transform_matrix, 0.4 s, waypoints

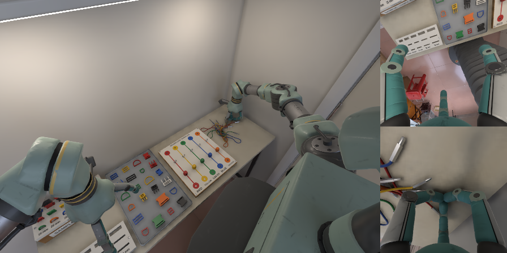R 446 -640 759, 0 0 -100, -26 -96 0, 3, tips 0 -8 132, 7 4 132, -11 6 132. L 405 171 1071, 0 0 -100, 0 -100 0, 142, tips 0 82 147, 71 -41 147, -71 -41 147. Base. Camera 159 149 1537, 43 -54 -73, -78 -62 -1
right matrix: 0.964 -0.264 0.000 0.446 -0.264 -0.964 0.002 -0.640 -0.001 -0.001 -1.000 0.759; gripper: 0.003; thumb: 0.000 -0.008 0.132; index: 0.007 0.004 0.132; middle: -0.011 0.006 0.132
left matrix: 1.000 0.000 -0.002 0.405 0.000 -1.000 0.001 0.171 -0.002 -0.001 -1.000 1.071; gripper: 0.142; thumb: 0.000 0.082 0.147; index: 0.071 -0.041 0.147; middle: -0.071 -0.041 0.147
base: 0.000 0.000 0.000

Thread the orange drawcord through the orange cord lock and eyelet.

right matrix: 0.962 -0.274 -0.001 0.445 -0.274 -0.962 0.001 -0.641 -0.002 -0.001 -1.000 0.764; gripper: 0.000; thumb: 0.000 -0.005 0.131; index: 0.003 0.002 0.130; middle: -0.006 0.004 0.130
left matrix: 1.000 0.000 -0.001 0.405 0.000 -1.000 0.000 0.171 -0.001 0.000 -1.000 1.070
